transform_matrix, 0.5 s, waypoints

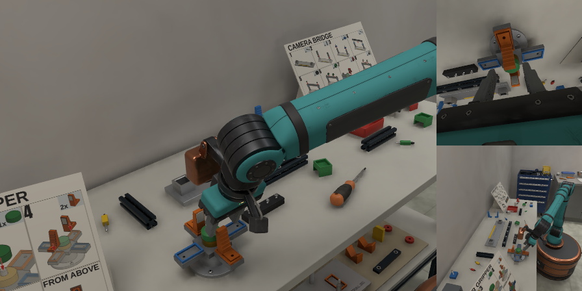R 404 622 126, 43 1 -90, -3 100 0, 48. Camera -116 944 620, 75 -47 -47, -57 -81 -9
matrix: -0.902 -0.035 0.431 0.404 -0.031 0.999 0.015 0.622 -0.431 0.000 -0.902 0.126; gripper: 0.048

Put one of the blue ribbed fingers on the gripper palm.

matrix: -0.897 -0.069 0.436 0.470 -0.062 0.998 0.030 0.517 -0.437 -0.001 -0.900 0.156
